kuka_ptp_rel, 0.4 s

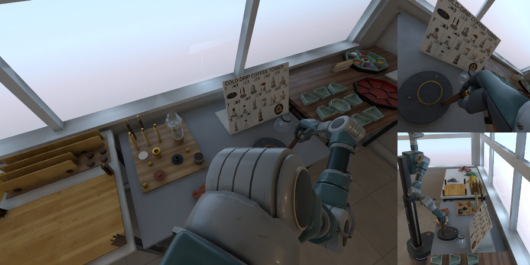R joints -37 16 97 79 60 -68 -41, -89 -679 167, 2 -1 -100, 58 -82 2, 5, tips 12 33 125, 18 62 126, 6 45 69, -10 42 62, -21 41 56. Torso joints 811. Base. Head -61 53. Camera 83 -71 804, 29 -53 -80, -88 -48 0

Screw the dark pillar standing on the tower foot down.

PTP_REL {A1 0.00, A2 -0.03, A3 -0.01, A4 0.07, A5 -0.02, A6 -0.01, A7 0.04}
GRIP(10.7)
SET_thumb({thumb_x -2.7, thumb_y -21.1, thumb_z 5.4})
SET_index({index_x -3.4, index_y 20.3, index_z 5.8})
